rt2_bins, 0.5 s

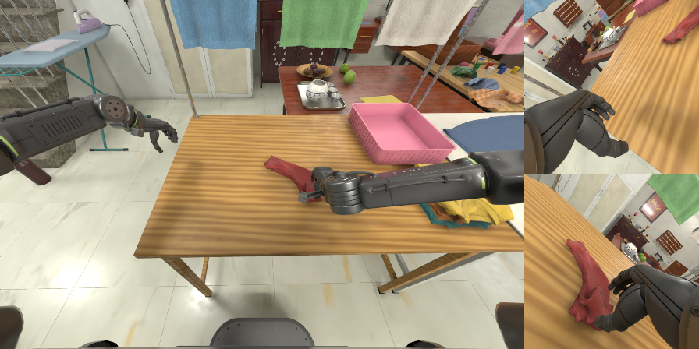R 496 -163 841, 22 -1 -97, 97 -6 22, 45, tips 13 10 105, 18 69 106, 4 68 105, -10 68 102, -23 70 92. L 636 320 892, 0 0 -100, -87 50 0, 46, tips 12 -10 105, 18 -69 105, 3 -69 105, -11 -69 102, -23 -71 92. Base. Head 0 48. Camera 133 1 1307, 67 0 -75, 0 -100 0

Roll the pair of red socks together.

0 128 128 128 128 127 128 112 128 128 128 128 128 128 128 128 128 128 128 128 128 128 128 128 128 128 128 128 128 109 128 128 128 128 128 128 128 128 128 128 128 128 128 128 128 128 128 128 128 128
